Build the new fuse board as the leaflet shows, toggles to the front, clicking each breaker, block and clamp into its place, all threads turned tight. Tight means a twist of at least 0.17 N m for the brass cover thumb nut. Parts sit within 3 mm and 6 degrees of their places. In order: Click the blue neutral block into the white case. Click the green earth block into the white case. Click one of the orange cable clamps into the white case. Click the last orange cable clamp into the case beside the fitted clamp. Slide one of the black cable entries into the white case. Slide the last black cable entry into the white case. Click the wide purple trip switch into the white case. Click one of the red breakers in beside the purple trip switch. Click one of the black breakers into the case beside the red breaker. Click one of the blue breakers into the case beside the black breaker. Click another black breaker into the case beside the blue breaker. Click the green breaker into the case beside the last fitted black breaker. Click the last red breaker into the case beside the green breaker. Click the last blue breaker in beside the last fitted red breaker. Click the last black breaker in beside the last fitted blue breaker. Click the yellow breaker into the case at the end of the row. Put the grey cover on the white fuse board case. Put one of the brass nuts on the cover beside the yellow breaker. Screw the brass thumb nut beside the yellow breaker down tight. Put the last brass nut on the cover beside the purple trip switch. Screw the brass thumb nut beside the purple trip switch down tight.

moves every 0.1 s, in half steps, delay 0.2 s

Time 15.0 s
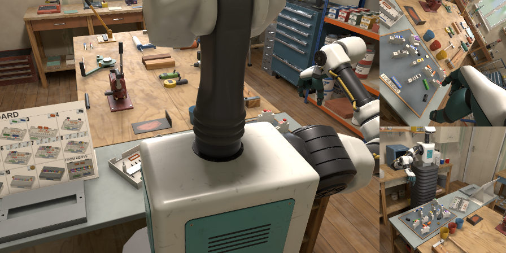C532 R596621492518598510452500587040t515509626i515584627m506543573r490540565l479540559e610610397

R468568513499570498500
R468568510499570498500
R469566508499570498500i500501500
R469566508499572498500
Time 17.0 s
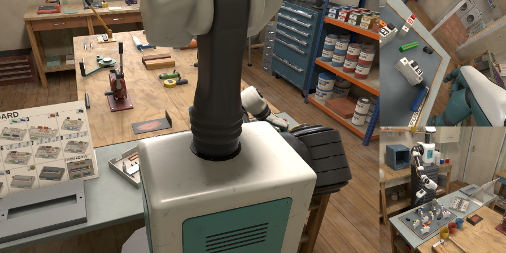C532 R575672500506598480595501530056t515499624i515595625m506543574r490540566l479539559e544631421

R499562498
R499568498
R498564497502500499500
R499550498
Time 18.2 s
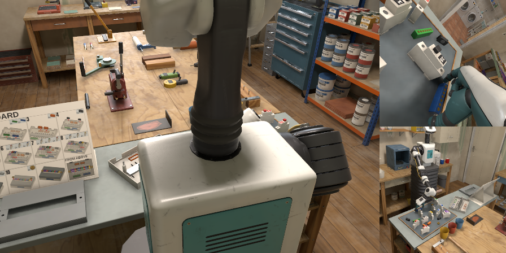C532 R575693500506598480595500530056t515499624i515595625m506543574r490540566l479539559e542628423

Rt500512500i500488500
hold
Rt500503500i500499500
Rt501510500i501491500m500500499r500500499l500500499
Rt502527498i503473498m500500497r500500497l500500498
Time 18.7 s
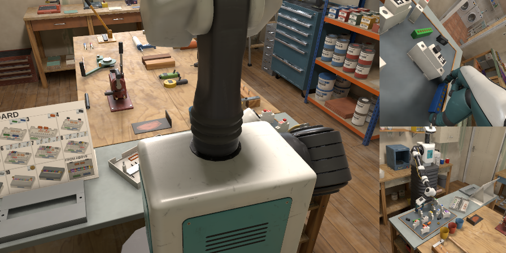C532 R575693500506598480595500530045t515506624i515588625m506543574r490540566l479539559e542628423

Rt503542492i504458492l501500497
R499484498t503542491m500500497r500500497
R498466497t503544489i503457489m500500497r500500497l501501497
R499438496m500500497r500500497
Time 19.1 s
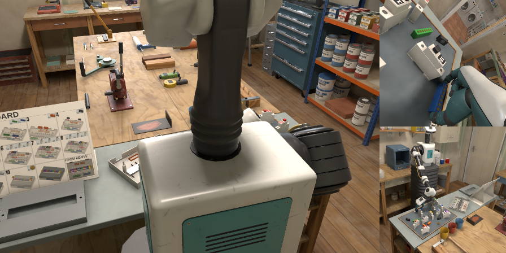C532 R575693500506598480595500530042t515508625i516586626m506543571r490540563l479539557e542628423

R499412496m500500497r500500497l500500498
R484400494500502500500i507457490m500500497r500500497l500500498
R455408488500504500500t502540491i506460492m500500497l500500498
R420434481500506500500t502535493i506465494m500500497r500501498l500501498
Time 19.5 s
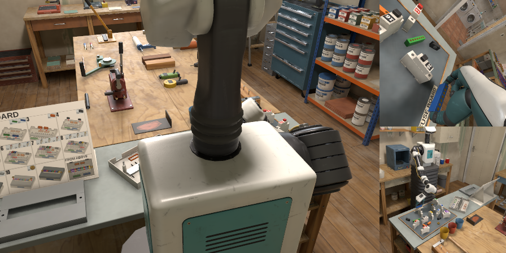C532 R575681500506598481595500530042t515508625i512586625m506543568r490540560l479540554e544631421

R395466474497508500500t501531495i505469496
R383488470497508500500t500528496i504472496m500501498r499501499l500501499
R387496472500508500500t500527496i502473496r499501499l500501499
R405496477500508500500t501527496
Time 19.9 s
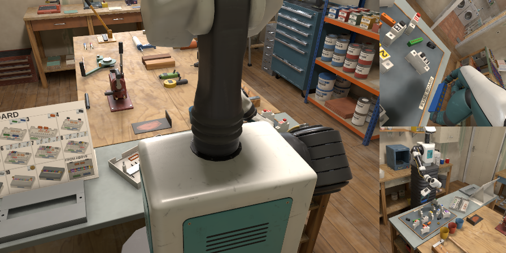C532 R559670497505598480597500526042t515508625i516586626m506544564r491541557l479541552e537632420

R430498481t503530495i502470495r500501499
R458496488t503533494i502467494r500502499
hold
R495496496
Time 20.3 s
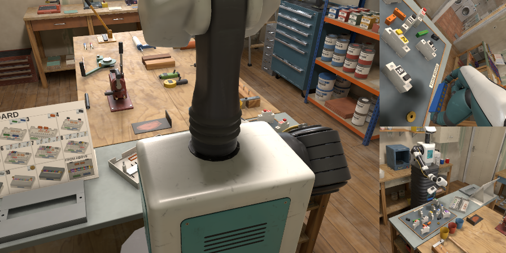C532 R542670493505598480598500522043t514508624i515587625m506544563r490542556l478542551e525631418

Rt503532495i504468495
hold
Rt502531495i503470495 B500500501
B500498507
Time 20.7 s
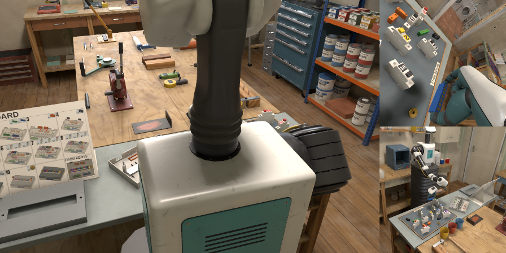C532 R541670492504598479598500522043t515508624i515586626m506544563r490543556l478542551e524631417

Rt502532495i502469495 B501494519
B502489532
Rt502531495 B502484545
Ri502470496 B503481555
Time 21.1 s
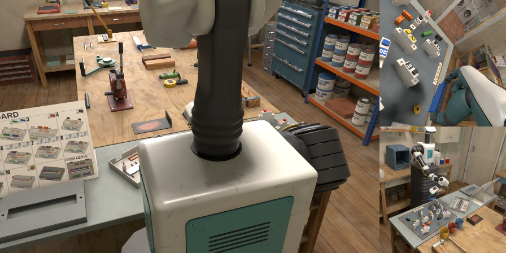C532 R536670494505598480597500526043t515508624i515586625m506544563r490543556l478542551e523631418

B504478564
Rt502530496 B504477570
B505476574
Rt502531495i503469495 B505475575
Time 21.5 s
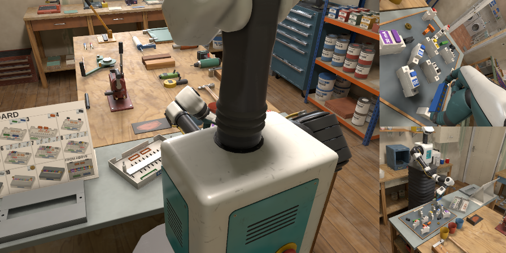C532 R518670502509598481591500542043t515508624i514587625m506544563r490543556l478542551e518631424

B505476573
Rt503533494i504467495 B504478566
B503480559
B502484549
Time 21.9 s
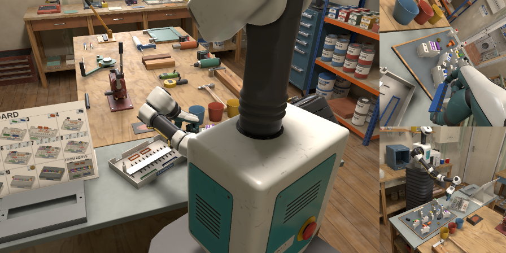C532 R491670507513598483579500561043t515508624i514586625m506544563r490543556l478542551e508631431

B502488538
B502491526
B501496512
Rt502532495i502468495
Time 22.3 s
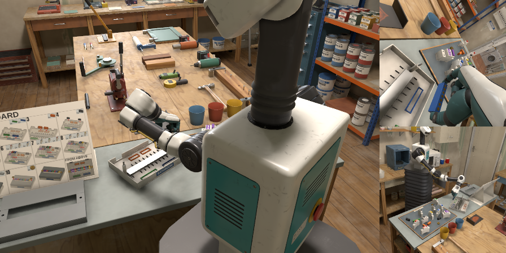C532 R474670506515598485570500572042t515508624i516587626m506544563r490543556l478542551e501631434

hold
hold
R502496499t503531495i502469495
hold
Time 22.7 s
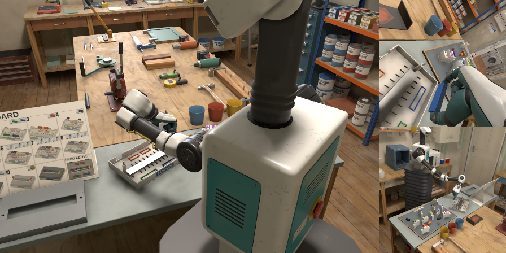C532 R472670506515598485569500573043t515508624i516587626m506544563r490543556l478542551e500631434

hold
hold
hold
R503508498t502530496i502470496
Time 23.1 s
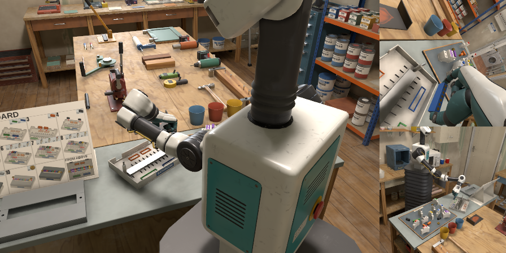C532 R473670507515598485569500573043t516508624i515587625m506544563r490543556l478542551e500631434

R510526500500502500500
R510548500
R507562500t502532495i503469495
R503570498t502536493i503465494
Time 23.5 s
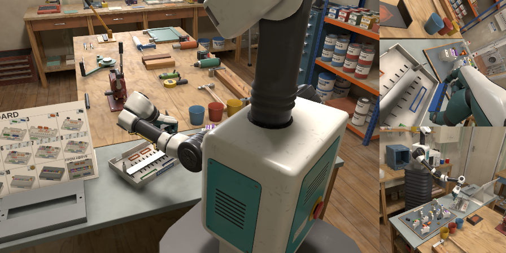C532 R474674507515598485569500572043t515508625i515586625m506544563r490543556l478542551e501632435

R502568499t503539492i504461492
R500552497
R500534497
R500516497t502538492i502463492
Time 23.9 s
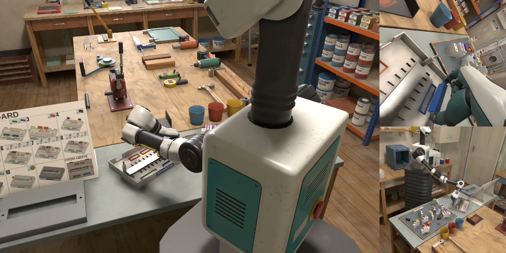C532 R474688507515598485569500572042t515508625i516586626m506544563r490543556l478542551e502632435

Rt502536493i502464493
Rt502534494i502466494
Rt502533494i503468495
Rt502531495i504469496
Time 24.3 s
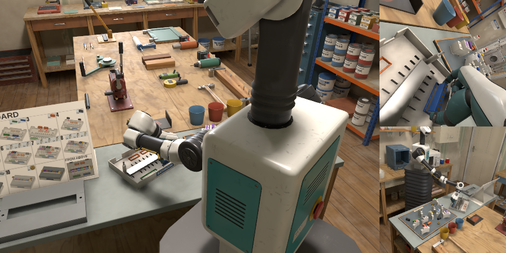C532 R474691507515598485570500572042t515508625i514586625m506544563r490543556l478542551e502632435

R499502498499500498500t502530495i504470496
R497510500495498493500i503471496
R497516500493498493500i502469495
R499518498
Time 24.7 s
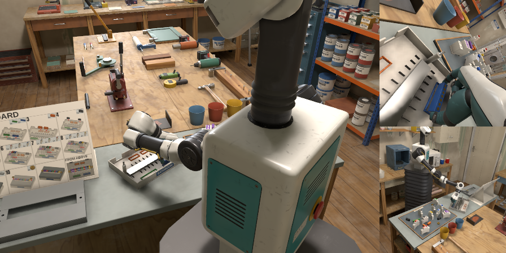C532 R474692507516597484569500572043t515508625i516587626m506544563r490543556l478542551e501631435

R500524497
R501530494
R499526496
Rt504529496i504471496
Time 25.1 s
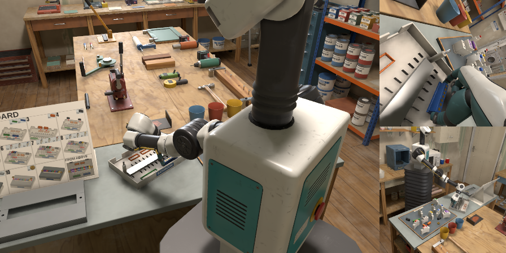C532 R474695508518597482569500572043t513508624i514587625m506544563r490543556l478542551e498624439

Rt504527497i504473497
Rt504526497i504474497
Rt504525498i504475498
Rt504524498i504476498
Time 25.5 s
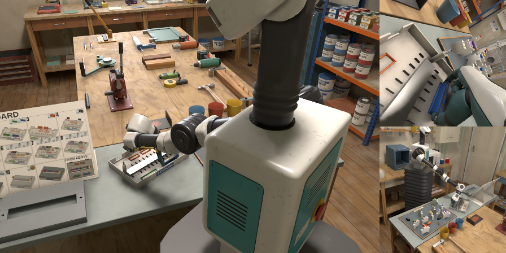C532 R474695508519597482569500572043t512508624i512587625m506544563r490543556l478542551e496620441

R501512494t505524498
R501502494t505527497i505473498
R501494494t505530496i505470497
R501490494t504532496i504469496
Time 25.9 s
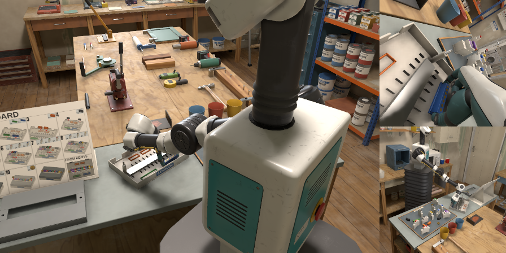C532 R474695508518597482569500572043t512508624i512587625m506544563r490543556l478542551e496621441

R499490496t503534495i504467495
R498490497t503536494i504465494
Rt503536493i505464494
Ri504463493
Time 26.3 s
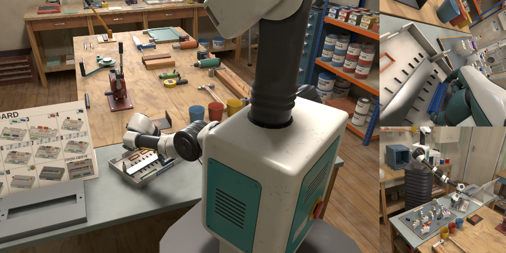C532 R474695508519596481569501572042t514508624i514587625m506544563r490543556l478542551e498625439

hold
Rt500519499i501481499
R498494497t499500500i501500500
Rt500498500i501502500
R499496496t500496500i500504500
R500498497t501490500i500507500m500499503r500499502l500499501
Rt501492500i500507500m500500506r500500504l501497503
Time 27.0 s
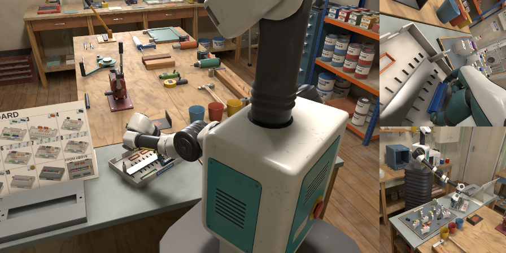C532 R474694508518597482569501572046t514506625i515590625m506544563r490543556l478542551e498626438

R502488499i501503500m500499507r500499504l501498505
R500472497m500500506l500499503
R502448496m500500505r500497504l500500502
R502422496i500499500r500498504l500501503
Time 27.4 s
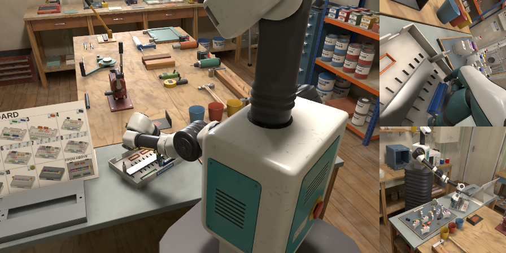C532 R474694508518597482569501573057t515498625i515596625m506543570r490542560l479539555e498625439

R517410507502504499500r500499505
R543414523503510500500m500500501r500500502l500500503
R574440543502514503500r500500502
R595468558503518505500
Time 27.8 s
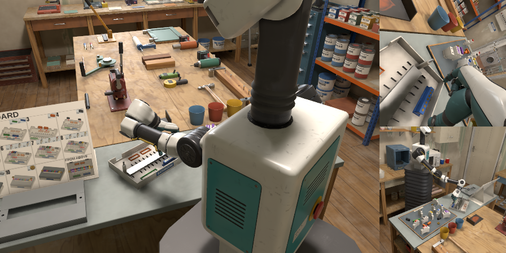C532 R476679509518597482570500571056t515498625i515595625m506544574r490540565l478540558e501629437

R608488563505522504500l501500501
R614494561507522503500
R614494554508522504500
R616492550508522504500
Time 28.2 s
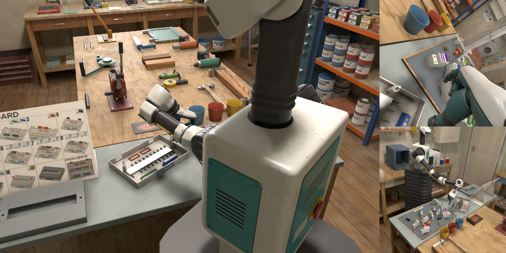C532 R495674521513598483579501562056t515498625i515595625m506544574r490540566l479539560e511632444

R618494546508524504500
R620494542507524503500
R624494537507524503500
R624492533507522503500
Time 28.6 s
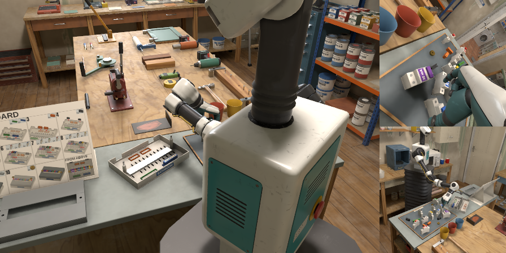C532 R518674531507599486587500548056t515498625i515595625m506544574r490540566l479539560e525634452

R626494526510522503500
R627494520508522501500
R628494515508522501500
R627492510508524501500
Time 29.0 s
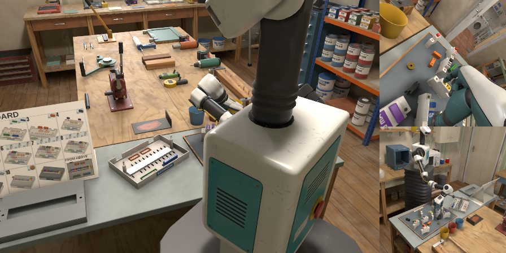C532 R543673538503599490594500534056t515498625i515595625m506544574r490540566l479539560e542633457

R627494506508522501500
R628494500508522501500
R627494496507522500500
R619492492506520501500
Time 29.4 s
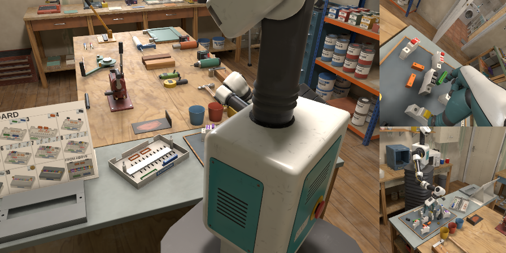C532 R568673541501600495598500519056t515498625i515595625m506544574r490540566l479539560e561631459

R599492491506518501500
R575492491504514499500
R541494493503508500500
R518496494
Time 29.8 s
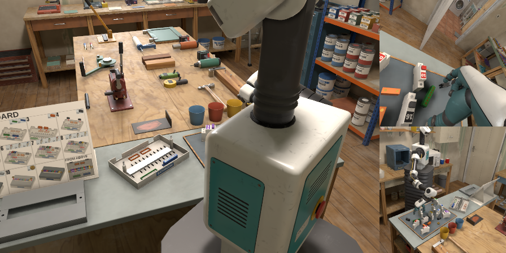C532 R590673540500600499600500506056t515498625i515595625m506544574r490540566l479539560e580625458

hold
hold
R498496497
hold
